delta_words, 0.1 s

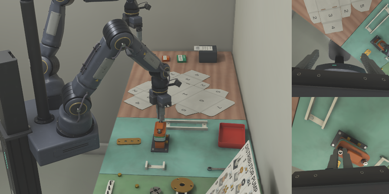R 37 941 1676, 1 100 0, 49 -1 -87, 11. L -79 679 1950, 0 100 0, 49 0 -87, 110. Base. Camera 1911, -1 45 89, 100 3 0

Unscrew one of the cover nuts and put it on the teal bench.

R left 1 ccw 29 tipleft 1 close 11 L right 0 tipaway 0 B500500500
